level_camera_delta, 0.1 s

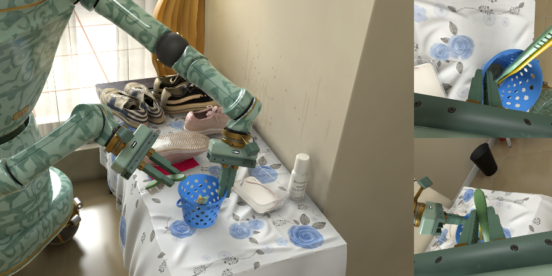R -28 723 923, 85 48 -24, -44 36 -82, 17. L 97 819 1001, -13 92 -36, -98 -18 -10, 4. Camera 903, 4 55 83, 100 -7 0

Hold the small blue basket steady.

R505488500490491486494 L500500500500500500499
